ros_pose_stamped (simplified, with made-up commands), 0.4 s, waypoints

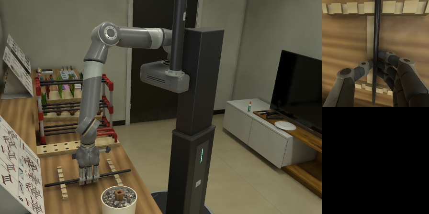R 103 531 32, 16 -8 -98, -88 43 -18, 8, tips 0 -17 176, 30 14 179, 0 15 178, -30 15 178. Base. Camera -872 1225 846, 59 -72 -36, -75 -65 6
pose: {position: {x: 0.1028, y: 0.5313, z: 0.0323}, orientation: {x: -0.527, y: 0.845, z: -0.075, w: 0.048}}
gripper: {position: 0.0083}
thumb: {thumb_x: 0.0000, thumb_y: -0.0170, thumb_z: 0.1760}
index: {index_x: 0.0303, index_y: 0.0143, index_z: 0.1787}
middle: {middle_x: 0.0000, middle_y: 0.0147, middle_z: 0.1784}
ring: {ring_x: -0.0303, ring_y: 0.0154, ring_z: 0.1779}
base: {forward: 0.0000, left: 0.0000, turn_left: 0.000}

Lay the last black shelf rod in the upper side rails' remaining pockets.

pose: {position: {x: 0.1085, y: 0.5283, z: 0.1038}, orientation: {x: -0.528, y: 0.844, z: -0.075, w: 0.049}}
gripper: {position: 0.0000}
thumb: {thumb_x: 0.0000, thumb_y: -0.0075, thumb_z: 0.1722}
index: {index_x: 0.0303, index_y: 0.0079, index_z: 0.1762}
middle: {middle_x: 0.0000, middle_y: 0.0094, middle_z: 0.1766}
ring: {ring_x: -0.0303, ring_y: 0.0110, ring_z: 0.1763}
